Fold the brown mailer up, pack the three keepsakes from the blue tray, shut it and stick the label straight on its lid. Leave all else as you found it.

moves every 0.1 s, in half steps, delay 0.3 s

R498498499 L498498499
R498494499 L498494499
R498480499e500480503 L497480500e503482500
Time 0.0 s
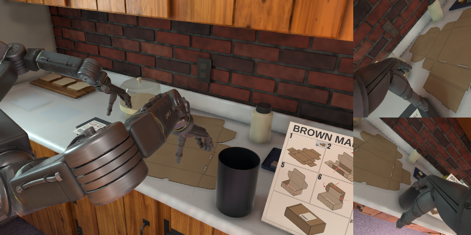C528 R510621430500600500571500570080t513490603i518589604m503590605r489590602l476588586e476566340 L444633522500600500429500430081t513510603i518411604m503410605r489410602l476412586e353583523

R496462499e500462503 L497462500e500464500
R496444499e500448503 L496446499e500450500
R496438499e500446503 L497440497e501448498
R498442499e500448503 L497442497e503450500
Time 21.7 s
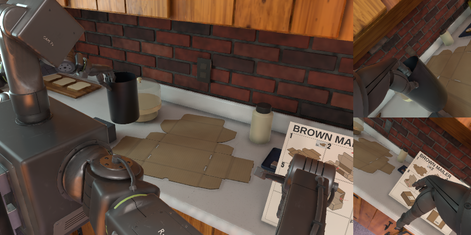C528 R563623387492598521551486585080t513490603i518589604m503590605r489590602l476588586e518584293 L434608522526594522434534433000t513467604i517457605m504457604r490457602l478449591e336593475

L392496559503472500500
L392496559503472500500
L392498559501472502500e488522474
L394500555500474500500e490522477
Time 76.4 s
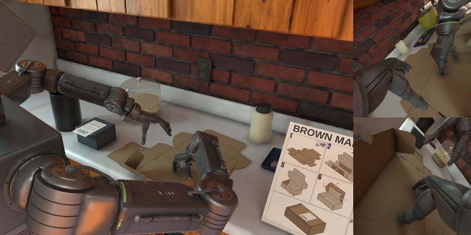C528 R505670467501600500443500582048t513499604i513582604m505536563r492534556l482533550e519620376 L482646491521598493407518467081t513511603i518411604m503410605r490410603l477413586e379590495

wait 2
Ri501488501 Lm500501500
Li499500500m500513500r500507501l499500500
Ri501487501 Li497500500m500540487r500530497l501516505
Li496500500m501547471r501552476l505542498
Li496500500m502535461r502545458l506551475
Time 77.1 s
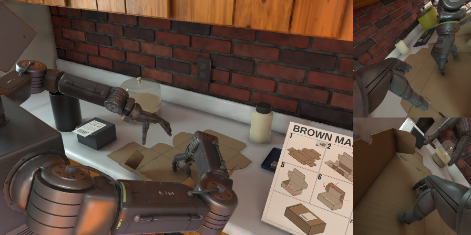C528 R505670467501600500443500582048t513498604i512582604m505536563r492534556l482533550e519620376 L482646491521598493407518467081t513511603i518411604m503411605r490411603l477413586e379590495

Lm502515469r501524459l503535459
Ri501486501 Lr501505475l501511466
Ll500499484
Ll500500495
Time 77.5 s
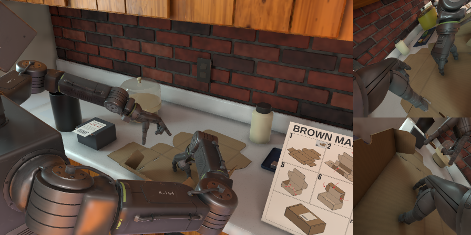C528 R505670467501600500443500582048t513498604i512582604m505536563r492534556l482533550e519620376 L482646491521598493407518467063t513511603i513411604m505461572r491465572l482464576e379590495

L502508509500504500500t500494501i500509499r500500499
L502520523503512503500t500490500i500516492l501500499
Rt500511500 L500530535504518504500t500488495i500516488
Ri501488502 L501532543505522506500t499487489i500511489
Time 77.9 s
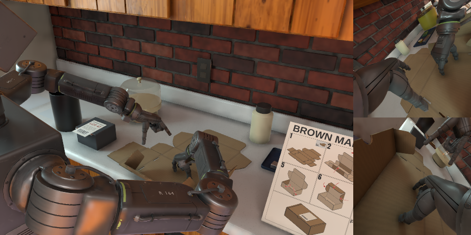C528 R505670467500600500443500582047t513498604i513580604m505536563r492534556l482533550e519620376 L482646491521598493407518467061t513511603i513411604m505463562r492466556l482467551e379590495

Ri501489502 L501532545505522506500t500488487i500503494
L501532545507524505500t500492496i500503499
L499534544507524505500t501488500i502512496m500500498r500500498l500500498
Ri500491501 L499534544507524505500t500499498i500501500m500501500r500500499l499500500
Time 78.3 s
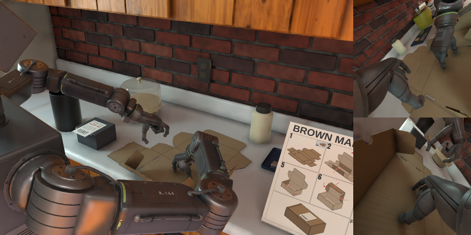C528 R505670467500600500443500582046t513499604i513579604m505536563r492534556l482533550e519620376 L482651496518598493404516476038t513497599i513430593m505463562r492466556l482467550e381589495

Ri500492501 L499534544506522503500t500495496i501505498m500500499l500500499
L501534543507522505500t499504496i499494501m500500501r500500501l500500501
Ri500493500 L501534543507524505500
L501536543507524505500t500504500i499495501
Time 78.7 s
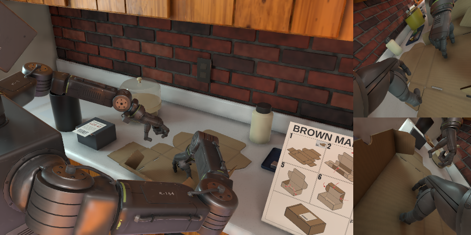C528 R505670467500600501443499582044t512501604i513578605m505536563r492534556l482533550e519620376 L482656504514599494401514491022t513485594i514438590m505463561r492466555l482467549e384593495

Ri500494500 L499536544507524505500
L501536543507522505500
Ri500495501 L501534537505520506500
L500534530504516504500
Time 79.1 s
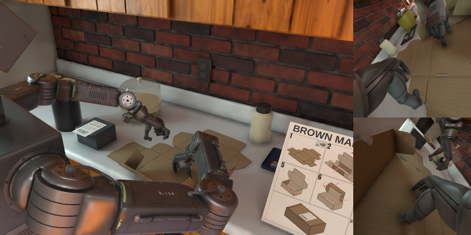C528 R505670467500600501443500582043t512501603i513578605m505536563r492534556l482533550e519620376 L481663513510599496401511507029t513489591i513432591m505463562r492466555l482467550e389603493

Ri500496501 L502534520503512503500
L501536510
Rt500507501i500496501 L507530502
Ri500497501 L509518495
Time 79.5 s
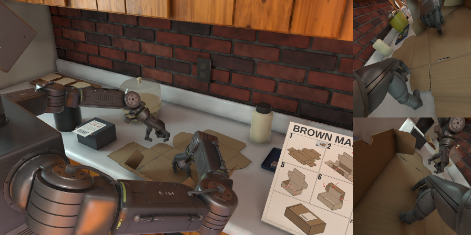C528 R505670467500600501443500582043t512502603i513578605m505536563r492534556l482533550e519620376 L481669519507600498402507519029t513489591i513432591m505463562r492466555l482467550e395608491

L515508492
L515502489
Ri501498500 L515494489
Ri501499500 L512480492e498478504
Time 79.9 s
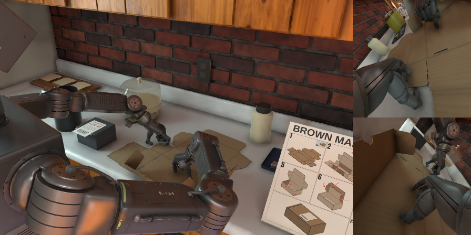C528 R505670467500600501443499582043t512502604i513578605m505536563r492534556l482533550e519620376 L482673519507600498403507521029t513489591i513432591m505463562r492466555l482467550e398611489

Rt501506500 L513466491
L516456488t501498499
Ri500501500 L524454481
L532456473t502496498
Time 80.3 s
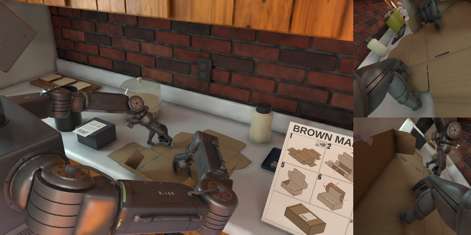C528 R505670467500600501443500582043t512501604i513578605m505536563r492534556l482533550e519620376 L484671518507600498402507521031t512491592i513432591m505463562r492466555l482467550e398608490

Ri500501500 L543462467
Ri500502501 L552472459499500499500t504495498
Rt501506501 L557488453499500496500t505495498
Ri501503500 L562504449498500491500t505494498
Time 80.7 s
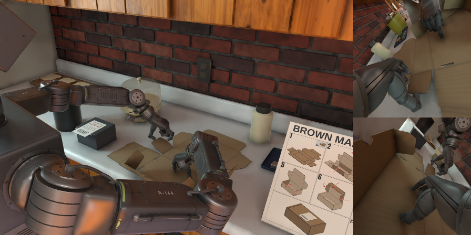C528 R505670467500600501443500582043t511501603i512578604m505536563r492534556l482533550e519620376 L486663515507600499402507521032t510492591i513432591m505463562r492466555l482467550e399603491

Ri502504499 L563524451t506495498
Ri503504499 L559540455496500493500
L553548463498500491500t502505501e532526482
L547536465498500489500t501504501
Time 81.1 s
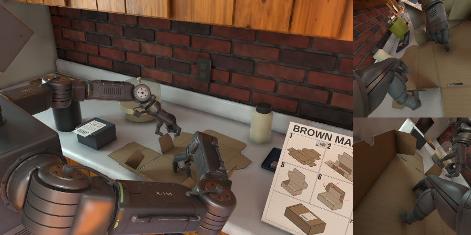C528 R504670467500600501443499582042t510502603i511578605m505536563r492534556l482533550e519620376 L494656509508600499403508521027t512487590i513432591m505463562r492466555l482467550e402601490

L535540468498500489500t499504501
Rt499504501 L525548477498500491500t499504500
L518544487499500493500t498503500
Ri500502500 L507528496
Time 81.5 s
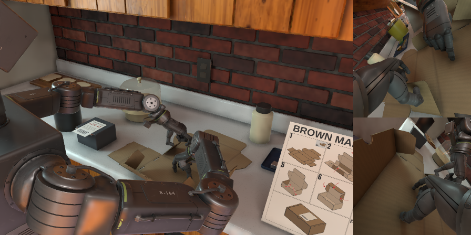C528 R505670467501600500443500582043t513503604i514580604m505536563r492534556l482533550e519620376 L505664500513599497403514521027t516487590i513432591m505463562r492466555l482467550e410607486

Ri499502500 L503512500t498502500
Rt500503501i499503500
hold
hold
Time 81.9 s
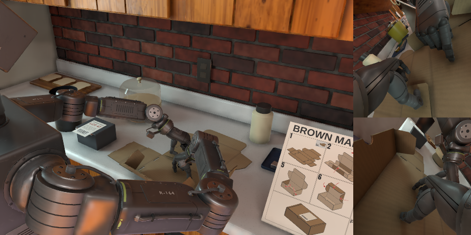C528 R505670467501600500443500582043t512503604i513580604m505536563r492534556l482533550e519620376 L507670498517598496404518521030t514490591i513432591m505463562r492466555l482467550e411611484

hold
Rt500502500 L498500504
Ri499503499 L488476514501500504500t499501500
L473450527501500510500
Ri499504499 L456440540501500510500
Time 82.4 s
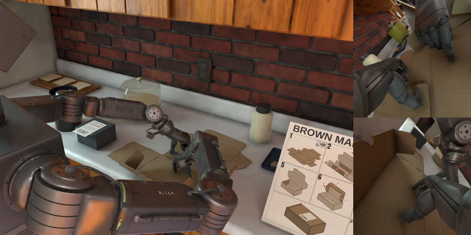C528 R505670467501600500443500582042t512503604i513580605m505536563r492534556l482533550e519620376 L507670498517598497404518521030t513490591i513432591m505463562r492466555l482467550e411611484

L441446548501500510500e458454531
L437442544501504510500t500499500
L432436532502508511500
Rt500503501 L410454520502516509500
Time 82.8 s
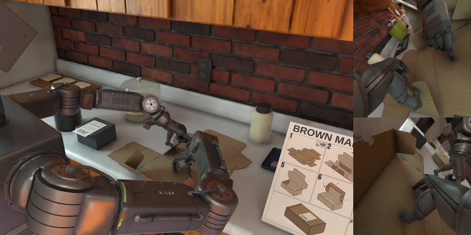C528 R505670467500600500443500582043t512503603i513580604m505536563r492534556l482533550e519620376 L500661504512599498403512521031t512491591i513432591m505463562r492466555l482467550e405604488

L383482514501520504500
L361508513499522501500
Rt500502501 L355522513499522501500e378508511
L363534513499520501500e392508503
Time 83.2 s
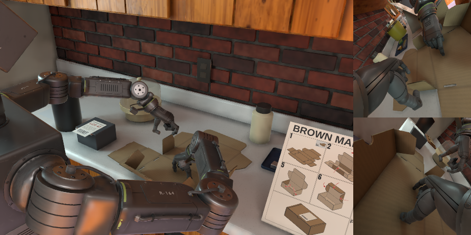C528 R505670467501600500443501582044t512502603i512582604m505536563r492534556l482533550e519620376 L485653508507600499404507529030t512490591i513432591m505463562r492466555l482467550e392598493

L377544517499514501500
Ri500502500 L389554520499510501500
L401556522499508501500
Rt500502501 L434542517
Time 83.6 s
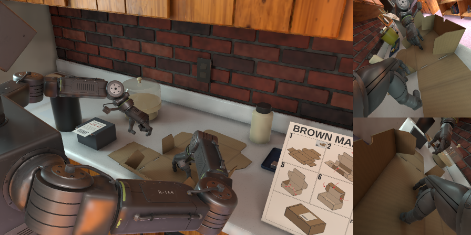C528 R505670467501600500443501582044t512502604i512581604m505536563r492534556l482533550e519620376 L460657511507600498408508539030t512490591i513432591m505463562r492466555l482467550e371599495

hold
hold
hold
hold
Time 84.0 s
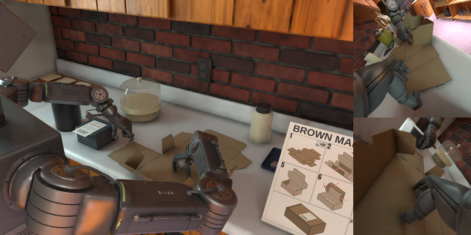C528 R505670467501600500443500582044t512501604i512581604m505536563r492534556l482533550e519620376 L446665514507600497410508543030t512490591i513432591m505463562r492466555l482467550e362603493

hold
Ri501502499
hold
hold
Rt499502501 L509524498
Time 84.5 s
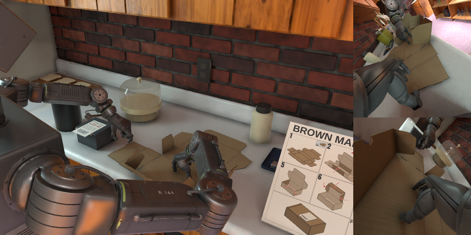C528 R505670467501600500443501582044t512502604i512581604m505536563r492534556l482533550e519620376 L446665514507600497410507543030t512490591i513432591m505463562r492466555l482467550e362603493

Ri500502500 L510544496
L510550496
Rt499501500 L509540498
Ri500502501 L512522492
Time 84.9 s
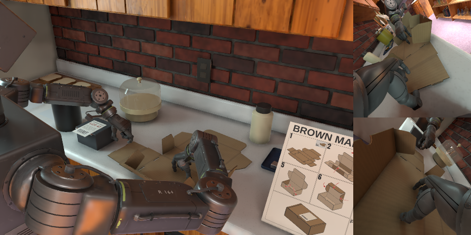C528 R505670467501600499443501582044t512501604i513581604m505536563r492534556l482533550e519620376 L447668514507600497410507543030t512490591i513432591m505463562r492466555l482467550e364604493

L515510489
L519502485
Rt499500500i501502500 L518500487t501500500
L515488489e507486505
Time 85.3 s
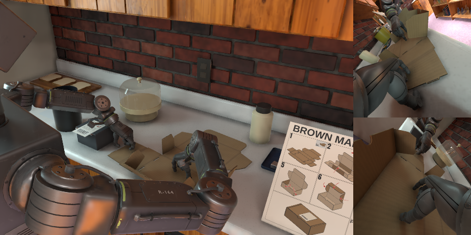C528 R505670467501600500443500582044t512502604i512581605m505536563r492534556l482533550e519620376 L449673513507600497410507543030t512490591i513432591m505463562r492466555l482467550e366607493

L513472491
L516458488
Ri501503499 L521452484t501497498
L529450476t502495498
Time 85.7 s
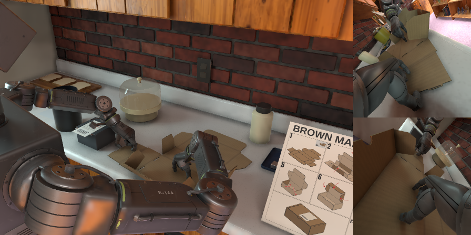C528 R505670467500600500443500582045t512501604i512580605m505536563r492534556l482533550e519620376 L450671511507600497410507543032t512492592i513432591m505463562r492466555l482467550e366605493

L537450469
Rt499502501 L544456462t502493497
Rt500503501i502504500 L547468460t503493497
Ri502505500 L544482462t503492497
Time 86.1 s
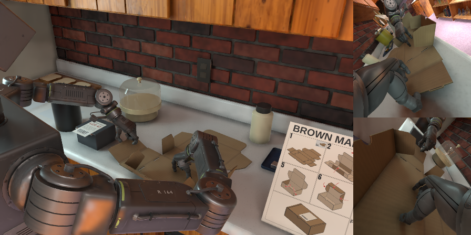C528 R504670467500600500443500582045t512500604i512579604m505536563r492534556l482533550e519620376 L452664509507600498410507543033t512493592i513432591m505463562r492466555l482467550e366602494

L532496473
Rt501503501 L494512508495500491500
Ri501501500 L453524543491500484500t502501500
Rt500501500 L432548559490500480500t501503500e452534489
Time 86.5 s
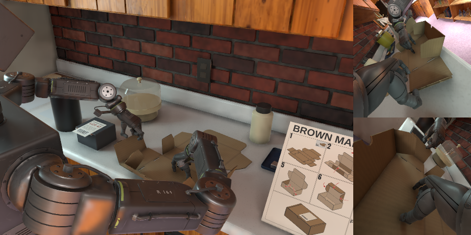C528 R504670467501600500443501582046t511501604i513582604m505536563r492534556l482533550e519620376 L459656504506600498410506543026t513486590i513432591m505463562r492466555l482467550e369599494

Ri500499500 L438566554490500480500t500504501
Ri500499500 L467568530494500487500t499504501
R503526494501500501500i500499500 L497560506t498503501
Ri500498500 L523536484
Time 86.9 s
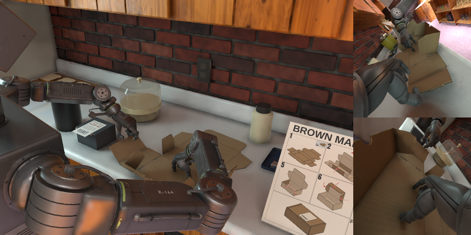C528 R505670467501600500443501582045t512502604i514583604m505536563r492534556l482533550e519620376 L451663511516598492411518543026t515486590i513432591m505463562r492466555l482467550e362604493

Ri499498500 L532508473t499501500
L534478472
Ri499497501 L531454475
Rt500503501 L532442473
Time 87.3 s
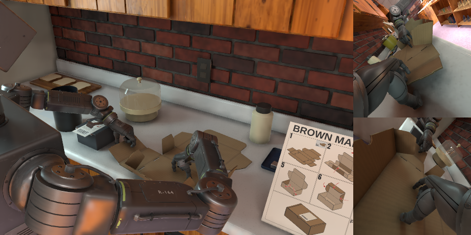C528 R505670467501600500443501582046t512501604i514583604m505536563r492534556l482533550e519620376 L452670510519598491412521542029t513489591i513432591m505463562r492466555l482467550e364608492

Ri499497501 L538436468
Rt500504501i499496500 L550436460e519466509
L559438452
Ri499496501 L565442446
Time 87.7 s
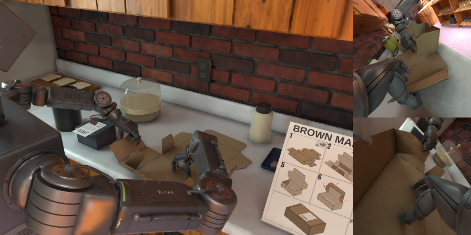C528 R505670467501600500443501582046t512501604i513582604m505536563r492534556l482533550e519620376 L456662506519598491412521542029t513489591i513432591m505463562r492466555l482467550e364606493

Ri499496501 L569448442
L572456440500500503500
L574466438503500506500e561470504
Ri499495501 L574480438505500512500e575466502
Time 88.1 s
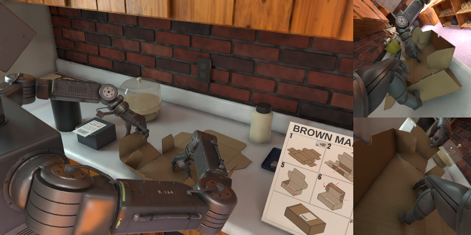C528 R504670467501600500443501582046t511500604i513582604m505536563r492534556l482533550e519620376 L468650496519598492412521542030t513490591i513432591m505463562r492466555l482467550e370599495

L572492440506500513500e579464498
L566504445508500515500e578470494
L554504456506500513500e570476493
Ri499494501 L515484489504500510500e524480497
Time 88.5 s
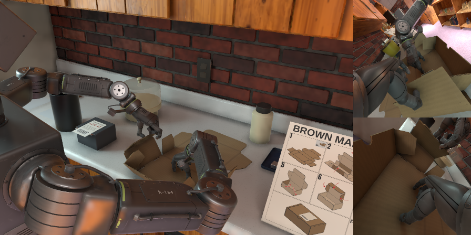C528 R504670467501600500443501582046t511500604i513582604m505536563r492534556l482533550e519620376 L480646486513599494411514543030t513490591i513432591m505463562r492466555l482467550e383593495

L476460524
L451448553t501500500
L445452564
Ri500494501 L449458568
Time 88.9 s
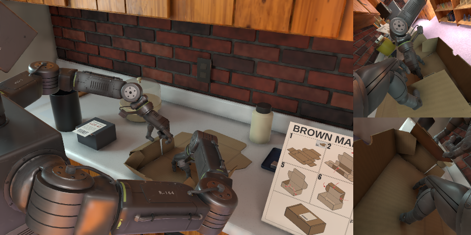C528 R505670467501600500443501582045t512501604i513582604m505536563r492534556l482533550e519620376 L485644481507600497410507543029t513489591i513432591m505463562r492466555l482467550e391590494

Ri500494501 L456466567
L471478548
Lt499500500
Ri500494501 L498498507501500501500
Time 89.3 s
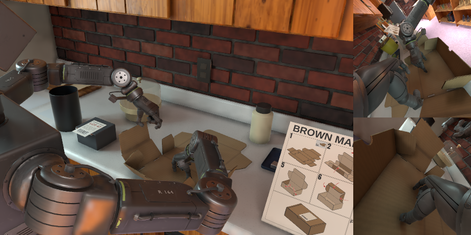C528 R504670467501600500443500582045t512501604i512581604m505536563r492534556l482533550e519620376 L474635494507600497410508543030t514489591i513432591m505463562r492466555l482467550e379588495

hold
hold
Ri500493501 L543520523510506499500t500498500i500503500e550502498
L581540551520512498500t501495500i501505500e592514492
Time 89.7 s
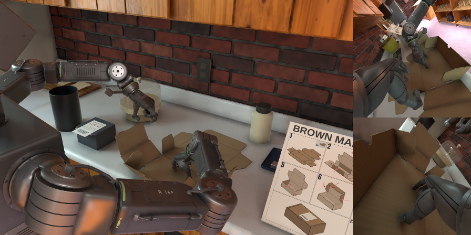C528 R504670467501600500443500582045t512501604i512581604m505536563r492534556l482533550e519620376 L472634497507600497410507543029t513489591i513432591m505463562r492466555l482467550e378588495

Ri501493501 L609554566527516497500e623524480
L607558564527516497500t501493500i501507500e627532471
Rt500505501 L580556546521512497500t501490500
L547554528514506498500i500505500
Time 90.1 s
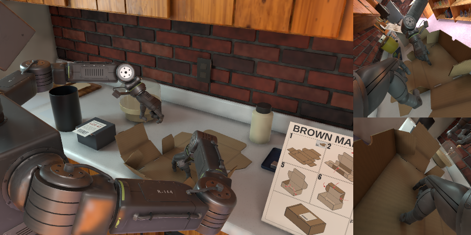C528 R504670467501600500443500582046t512500604i512581604m505536563r492534556l482533550e519620376 L483639504508600505413504549024t513486591i514436591m505463562r492466555l482467550e391590494

L521552514i501505500
L508550506t500504499i501504499
L504552502t500496497i502511495m500500498r500500498l500500498
Ri501493501 L504552499t500501500i500501500m499500500r501500500l501500500
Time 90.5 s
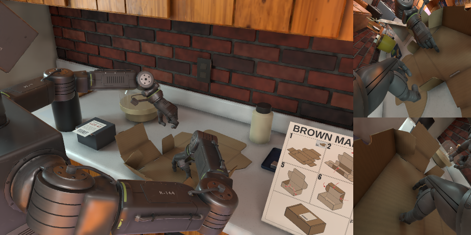C528 R505670467501600500443500582045t512500604i512581604m505536563r492534556l482533550e519620376 L493648511509599514416500554011t514476591i514443591m505463562r492466555l482467550e404596490

L504552499t500498501r500500501
L501548499t500498500i500502501m500501500r499500500l501500500
L501532499t501489495i502512495m501500498r500500498l500500498
Rt500506501 L501516499t500497500i500503501m500500501r500499500l499500500
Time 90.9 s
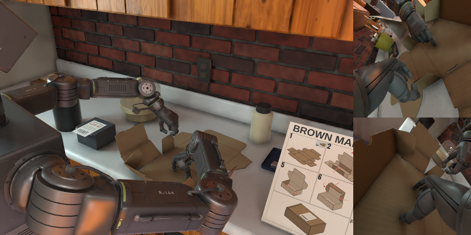C528 R505670467501600500443500582045t512500604i512581604m505536563r492534556l482533550e519620376 L493657511510598514416500554009t514476590i515447590m505463562r492466555l482467550e406601489

L503506500i500502502r500500501l500500501
Lt500504502i499501503m500500502
hold
Rt500506500 Li500504500
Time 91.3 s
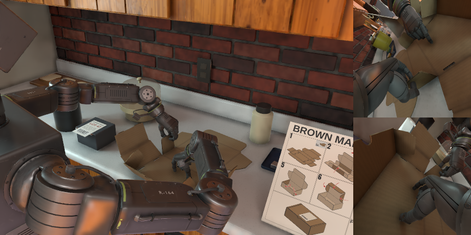C528 R505670467501600500443500582045t512501604i512581604m505536563r492534556l482533550e519620376 L493661511510598515416500554001t514472589i516453590m505463561r492466555l482467549e406603488

Lt501493498i501505497r500500499l500500499
Lt502483492i503512491m500500498r500500498l500500498
Ri501492501 Lt500496500i500501500m500500501r501500500l500500501
Lt501496498i501505498m500500499l501500500
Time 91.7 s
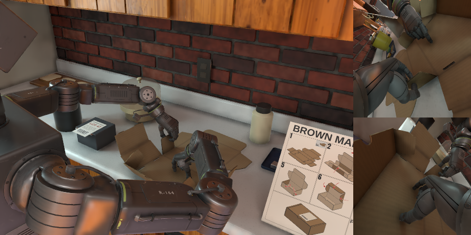C528 R505670467501600500443500582045t512501604i513581604m505536563r492534556l482533550e519620376 L493662511510598515416500554002t514474590i516457591m505463562r492466555l482467550e407603488

Lt502487492i503512492m500500498r500499498l500500499
Lt503479485i504518484r499500497l501500498
Ri501491501 Li504518484m500500497l501500498
Lt504477485i505520483r500500498l501500498
Lm500500497r500500498l500500498
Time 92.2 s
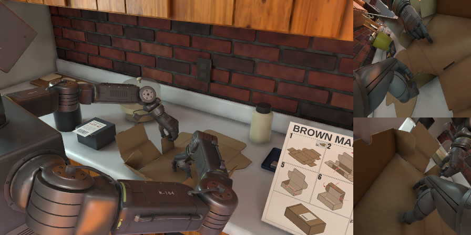C528 R505670467501600500443500582045t512501604i513581604m505536563r492534556l482533550e519620376 L494662511510598515416500554000t515471590i517459590m505463561r492466553l482467548e407603488

Lr500500498l500500498
Lt504477484i505520482m500500497r500500498l500500498
Ri500490501
Li505520481m500500498r500499498l500499498
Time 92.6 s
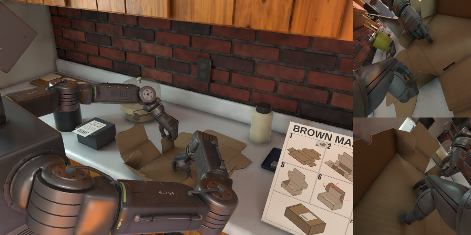C528 R505670467501600500443500582045t512501603i513582604m505536563r492534556l482533550e519620376 L494661511510598515416500554000t515470590i516459591m505463558r492466551l482467546e407603488

Lm500500498
hold
Rt500505501i501489501 L499500499m500500498r500499499l500499499
L488490487503500500500
Ri501489502 L477478472506500497500e445470523
L465476459513500494500
L459484449520500487500
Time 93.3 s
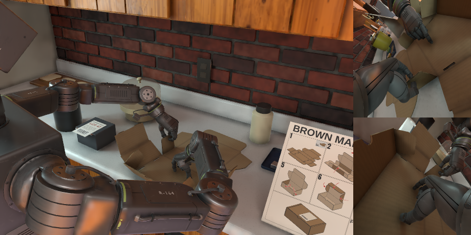C528 R505670467501600500443500582045t512501603i512581604m505536563r492534556l482533550e519620376 L493661511510598515416501554000t515470590i516459591m506462554r492465548l482466543e406603488

L461492449522500485500
L467500452520500487500i506521479r499499499
Ri498491501 L475508461517500489500
L482514468512502492500
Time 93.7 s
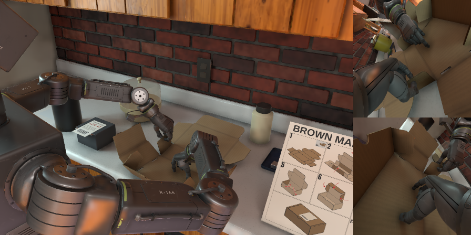C528 R504670467500600501443500582044t512501604i514580605m505536563r492534556l482533550e519620376 L488658505515596524416500554000t515469591i516458592m506462553r492465548l482465543e391597493

Ri498492500 L488514478e489490502
Ri498492500 Le497494500
hold
Ri498494500
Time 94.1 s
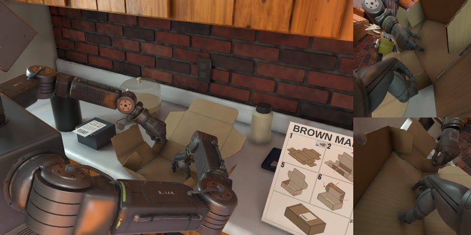C528 R504670467500600501443500582044t512501604i514579605m505536563r492534556l482533550e519620376 L484657500522592534415500553000t513469591i516458592m506462553r491464547l482465543e386594495

Ri499496500
hold
Ri500498501
Ri500499501 L497512494500498503500
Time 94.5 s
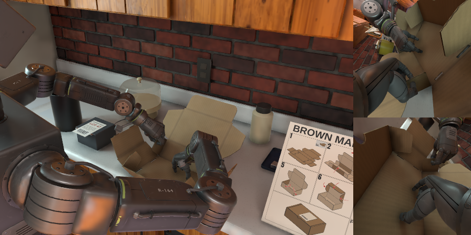C528 R504670467500600501443500582042t512502604i512576604m505536563r492534556l482533550e519619376 L483658499523591534416501554000t513470591i516459592m506462552r491464547l482465543e386593495

Ri500500501 L484518479500494503500
L471524465499488501500
Ri500501500 L464532457
Ri501501500 L467540457499494501500
